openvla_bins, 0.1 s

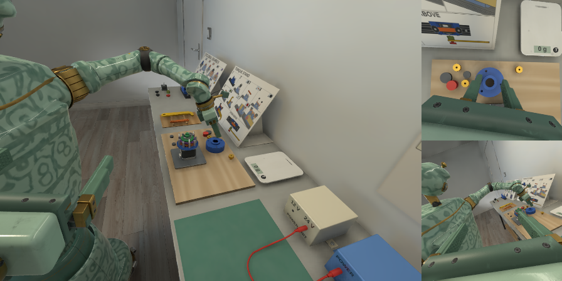R -197 29 242, -11 -49 87, 98 9 18, 110. L 27 -38 799, 35 75 56, 12 55 -83, 42. Camera 1322, 5 -83 -55

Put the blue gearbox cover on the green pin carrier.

128 128 128 128 128 128 255 127 131 131 128 128 128 190
